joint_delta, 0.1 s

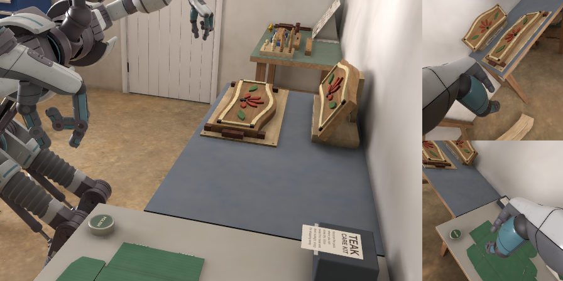R joints 147 113 -71 112 109 -92 -15, 399 -639 273, 1 0 -100, 94 34 0, 14, tips 22 34 153, 23 82 155, 9 54 93. L joints 149 111 -87 104 109 -85 -34, 454 681 176, 0 0 -100, -86 51 0, 13, tips 21 -34 153, 23 -81 155, 9 -54 93. Torso joints 276. Camera 721 -1272 609, -9 89 -44, 99 12 6

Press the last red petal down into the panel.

done
